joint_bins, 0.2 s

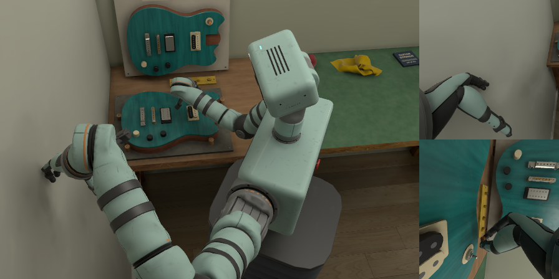R joints 24 8 16 80 -18 -105 45, 437 -481 67, -48 -52 -70, 73 -68 0, 0, tips 12 31 105, 14 49 106, 5 37 57. L joints 17 123 21 108 145 -94 61, 347 344 544, 0 0 -100, -100 0 0, 81, tips 13 10 103, 18 -89 104, 4 -90 105. Torso joints 395. Base. Camera -67 665 1223, 24 -60 -76, -92 -39 2

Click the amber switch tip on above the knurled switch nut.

129 126 134 144 133 122 121 0 128 128 128 128 128 128 128 128 128 129 128 128 128 128 127 128 255 128 128 128 128 128 128 128 128 128 128 128 128 128
